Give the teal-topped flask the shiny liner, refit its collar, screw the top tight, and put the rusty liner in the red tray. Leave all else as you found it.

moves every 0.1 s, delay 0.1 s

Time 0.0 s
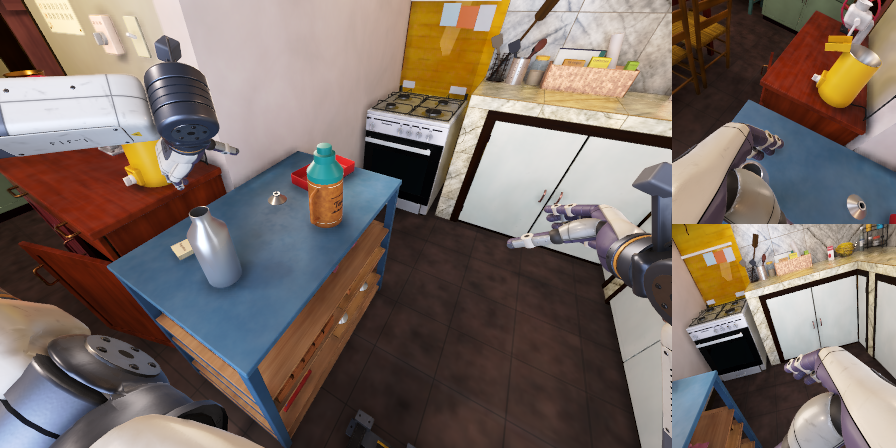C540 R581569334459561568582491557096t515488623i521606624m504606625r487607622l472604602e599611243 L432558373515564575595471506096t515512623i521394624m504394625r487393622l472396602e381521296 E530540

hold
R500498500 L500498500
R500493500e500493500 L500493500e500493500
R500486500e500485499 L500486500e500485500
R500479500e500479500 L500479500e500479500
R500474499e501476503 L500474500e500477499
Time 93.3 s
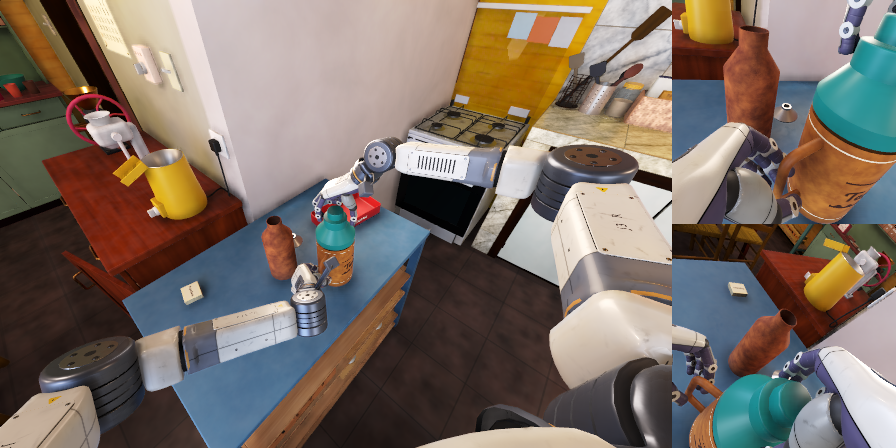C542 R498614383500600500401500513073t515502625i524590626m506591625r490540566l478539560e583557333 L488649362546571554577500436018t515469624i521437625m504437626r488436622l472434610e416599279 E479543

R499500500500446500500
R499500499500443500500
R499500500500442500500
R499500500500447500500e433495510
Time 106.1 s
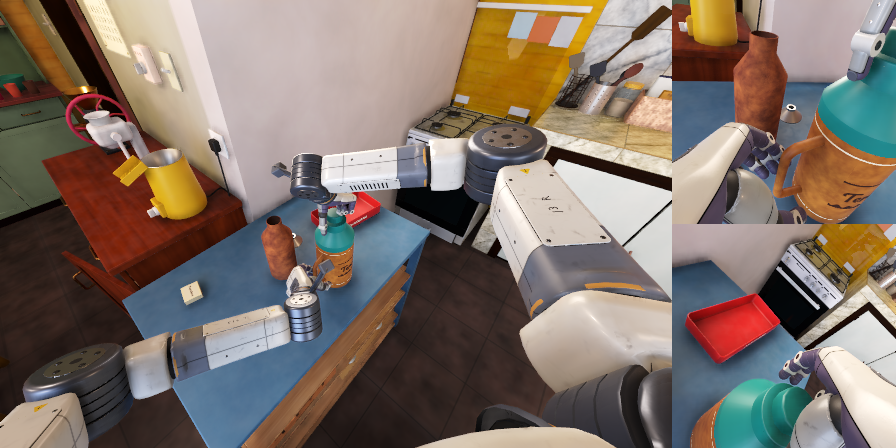C542 R496614383500600500555500584080t512498624i524592625m506594625r490540562l478540555e560548339 L484648356545571554577500436044t515483624i521424625m504424625r488423621l472421609e410601274 E479543

R500471500r500500502l501499504 L471494466r499500500e464500477
R497466499501500502500l501500504 L467497461e461498472
R491465498503501504500t501501500r500500502l500500502 L464497458e460496468
R483472496506502507500r500500502 L464498458e461494466
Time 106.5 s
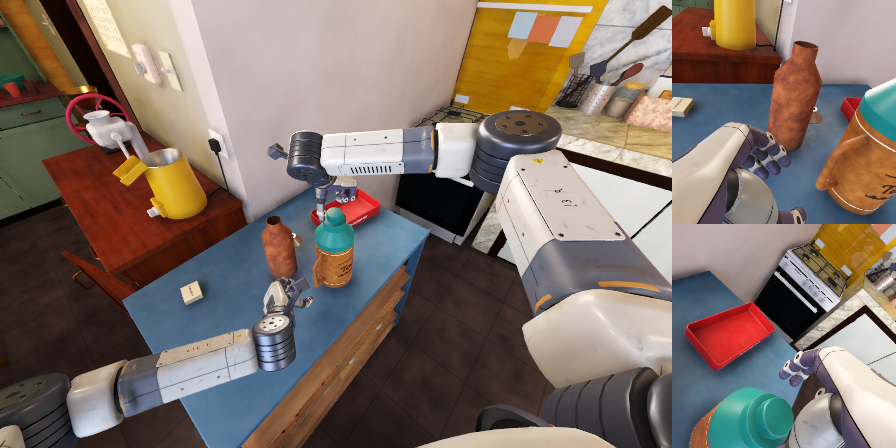C542 R495603383498600501555500584077t514501624i524592625m506592625r490540564l479539559e561544339 L473646343545571554577500436044t515483624i521424625m504424625r487423621l472421609e399601267 E479543

R474481495509504511500 L465498459e463493465
R470488495511504514500 L470498466e470493469
R469495495511504515500 L478499475e479494476
R471502495512504515500 L488499486
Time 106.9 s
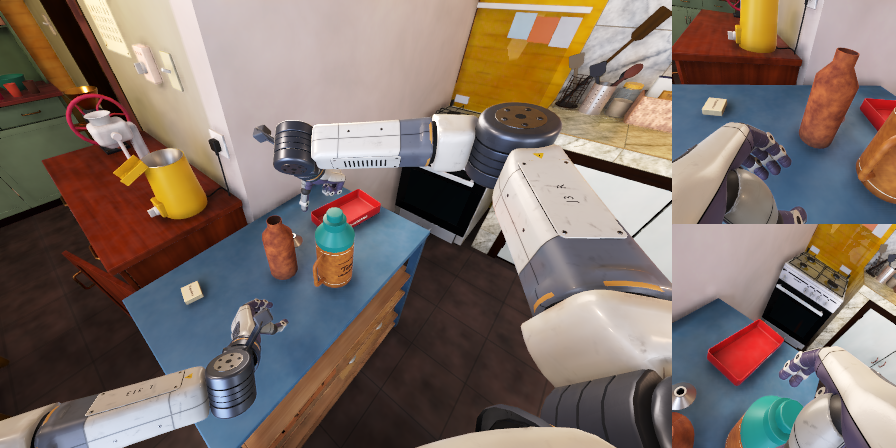C542 R483595381481597516560499580076t515501624i524592625m506592625r490540566l478539560e559542339 L459645327546571554577500436044t515483624i521424625m504424625r487423621l472421609e383598251 E479543

R473510495512505514500 L496500494
R474518495512505515500
R475524495511505515500e488518502
R476528495511504515500
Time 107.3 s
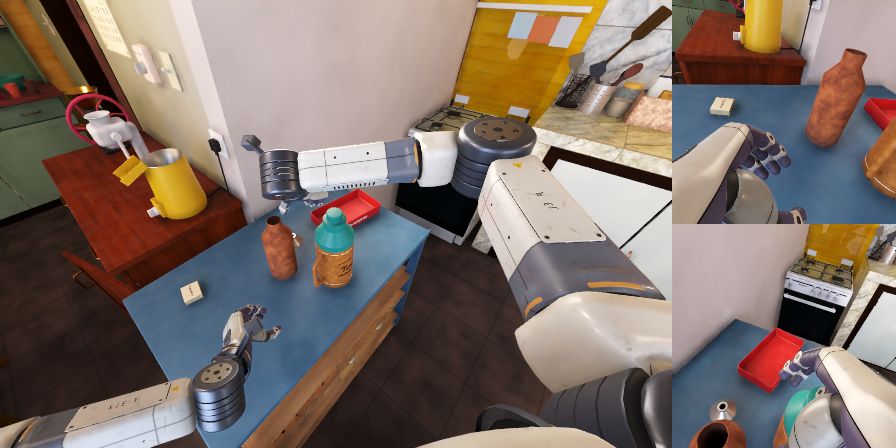C542 R471601379463587533565499576076t515501624i524592625m506592625r490540566l479539560e553549340 L458645325546571554577500436044t515483624i521424625m504424625r487423621l472421609e381598249 E479543

R477527495512504514500
R480525495510504512500e486534499
R485518497507503509500e490531498
R492511499504502506500
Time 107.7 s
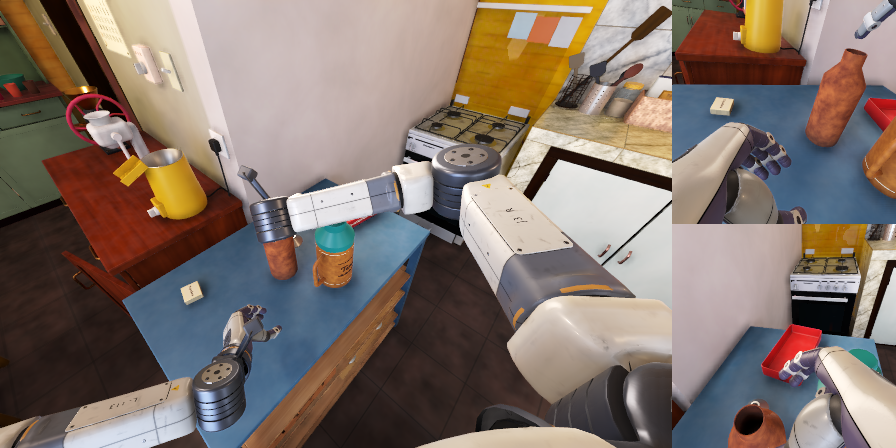C542 R463611378452575546569500572076t515501624i524592625m506592625r490540566l479539560e548561340 L458645325546571554577500436044t515483624i521424625m504424625r487423621l472421609e382598250 E479543

R497504500
hold
hold
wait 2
R501500500
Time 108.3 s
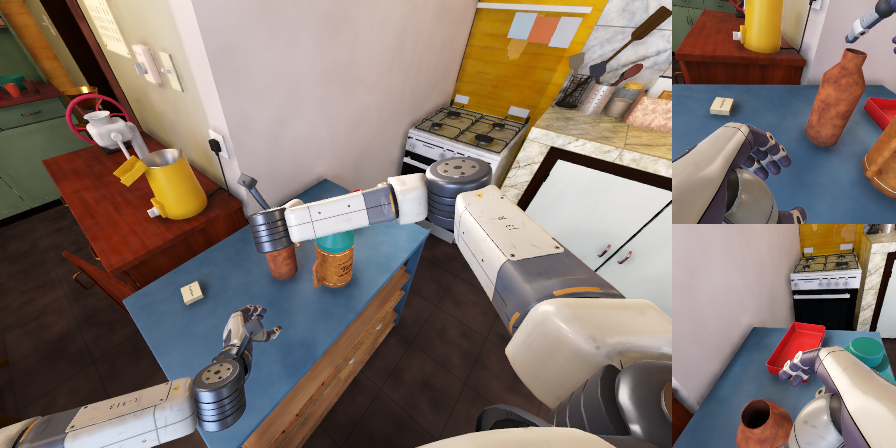C542 R462612378450572548570500572076t515501624i524592625m506592625r490540566l479539560e548562339 L458645325546571554577500436044t515483624i521424625m504424625r487423621l472421609e382598250 E479543

hold
hold
hold
R498504502t500506500i499490500m500490500
R496509505e496513498
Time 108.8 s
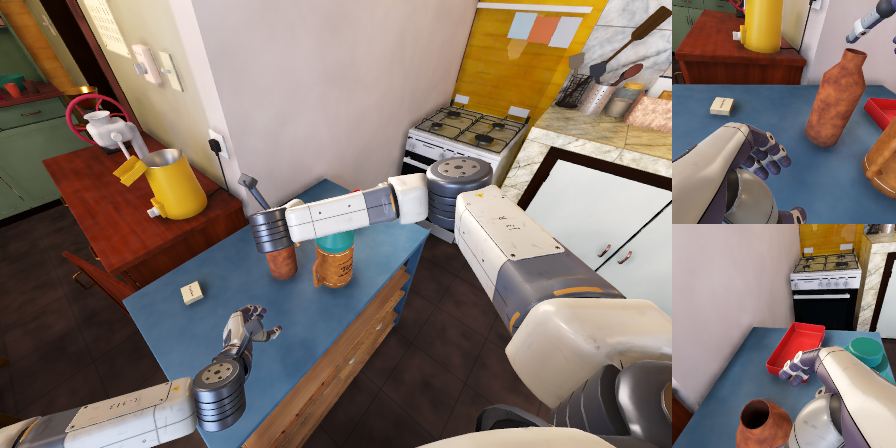C542 R462612378450573548570500572075t515502624i524592625m506592625r490540566l479539560e548562339 L458645325546571554577500436044t515483624i521424625m504424625r487423621l472421609e382598250 E479543

R493513508t500506500i500496500m500495500e494520497
R491515510t500506500i500498500m500498500e492523496
R490516511i500498500m500498500e491523495
R490516511t501511500i500493500m500494499r500500498l500501498e490519495
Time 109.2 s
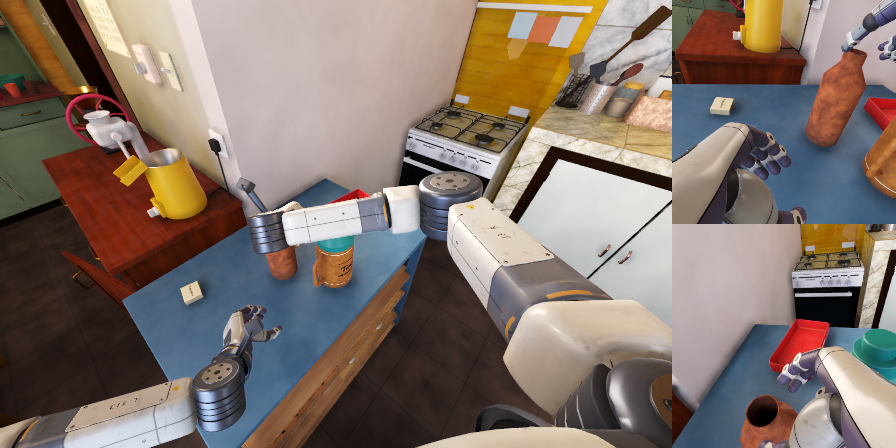C542 R459617382451573548570500572059t515510624i524584626m506583625r490540566l479539560e546568338 L458645325546571554577500436044t515483624i521424625m504424625r487423621l472421609e382598250 E479543

R491513508t500504500i500498500m500498500r499500500l501500500e490511497
R494510506t500499500i500501500m500501500r500500501 L500500500
R497506503l500500501
R499502502
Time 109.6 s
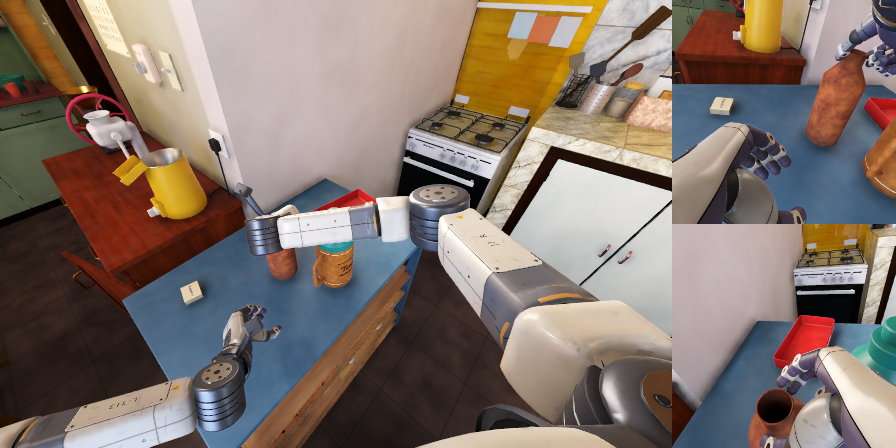C542 R456621385451573548570500572053t515514624i524581626m506581625r490540566l479539559e542574337 L458645325546571554577500436044t515483624i521424625m504424625r487423621l472421609e382598250 E479543

Rt500498500
hold
R500500500
Rt500506500i500495500m500495500
Rt500506500
Ri500495500m500495500
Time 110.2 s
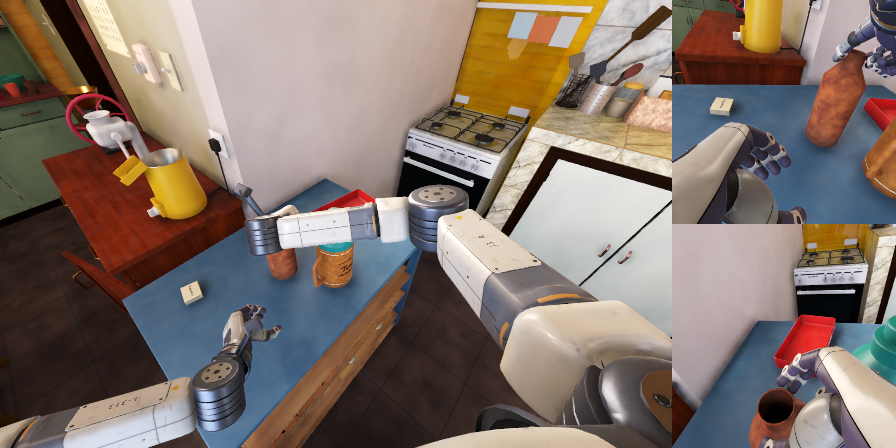C542 R456622385450573548570500572050t515514624i524579626m506579625r490540566l478539560e542574337 L458645325546571554577500436044t515483624i521424625m504424625r487423621l472421609e381598250 E479543

Rt500504500i500495500m500495500
Rt500504500i500495500m500495500
Ri500494500m500495500
Rt500504500i500494500m500495500
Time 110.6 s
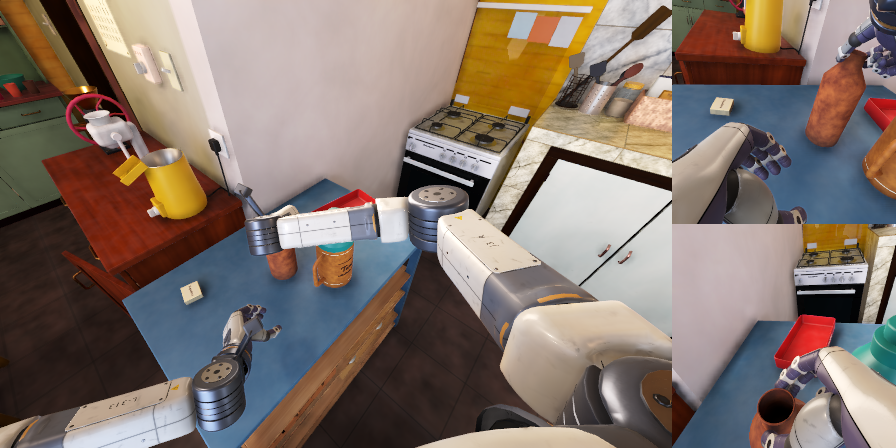C542 R456622385450573548570500572040t515519624i524574626m506574625r490540566l478539560e542574337 L458645325546571554577500436044t515483624i521424625m504424625r487423621l472421609e381598250 E479543

Rt500503500i500498500m500499500
Rt501512498i499495499m500496499r500500498l500500498
Rt502521495i499491497m500492497r500500497l501500497
R500498500t502523494i499489497m500490496r500500497
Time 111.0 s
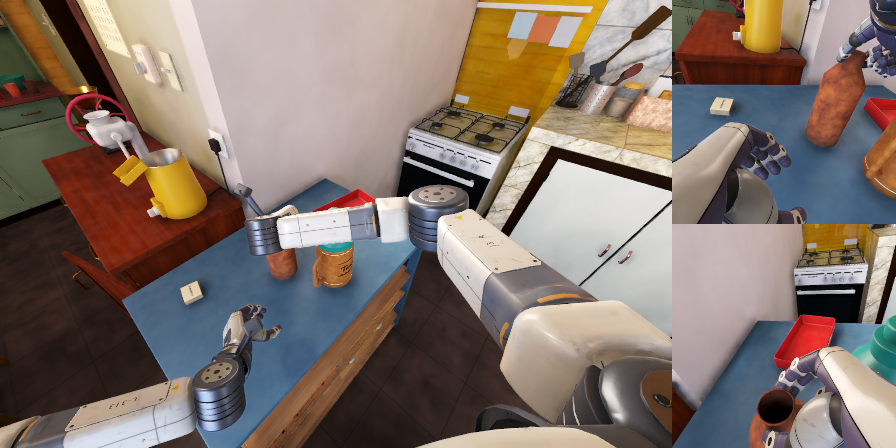C542 R456622385451573548570500572036t515521624i523571626m506572625r490540564l479539558e542574337 L458645325546571554577500436044t515483624i521424625m504424625r487423621l472421609e381598250 E479543

R500494500t502523494i499487497m500488496r500500497l501501497
R501484501r500500497
R502472503r500500497l500500498
R506463508501501500500r500500497l500500498e505479505
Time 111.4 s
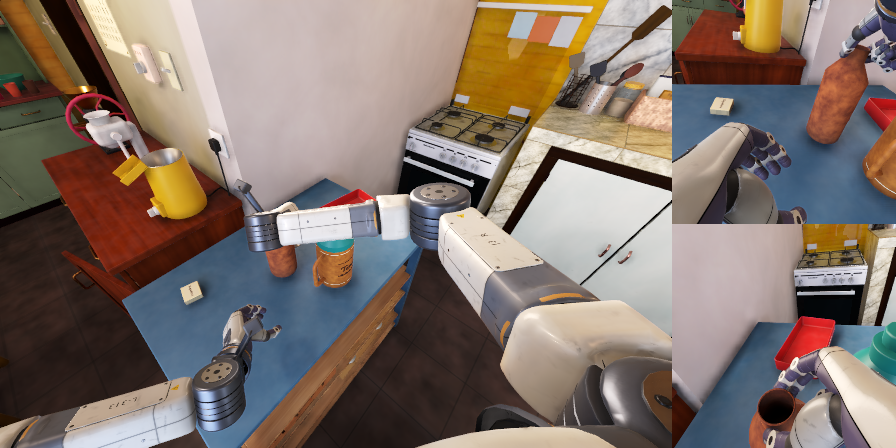C542 R456618385451573548570500572035t515521624i524571625m507571625r490540561l479540555e542573337 L458645325546571554577500436044t515483624i521424625m504424625r487423621l472421609e382598249 E479543

R512460515
R519465525500501500500t503523494r500501497l500501498
R527476535500502500500
R532487542500503500500e521491501
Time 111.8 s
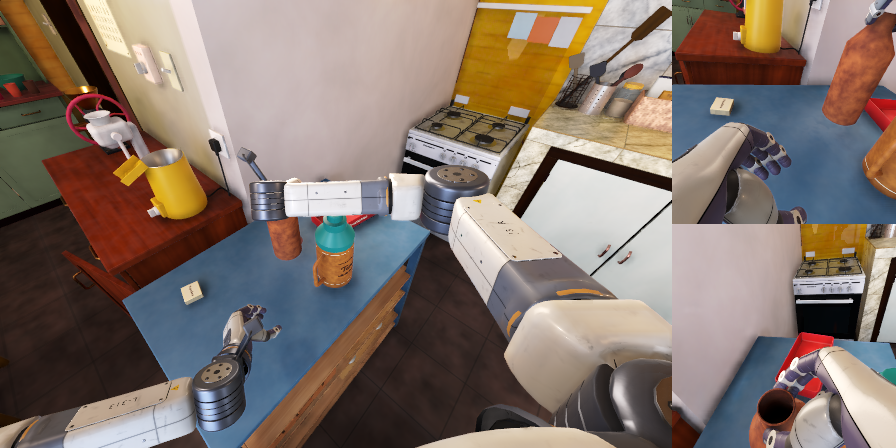C542 R463603395452572549571500570035t515521624i524571626m507571625r491541558l479541552e549564339 L458645325546571554577500436044t515483624i521424625m504424625r487423621l472421609e382598250 E479543

R534496545r499501499l500501499e521494500
R534500545500502500500e516497500
R535502546e513499500
R534503545500502500500r500501499l500500499e511500499
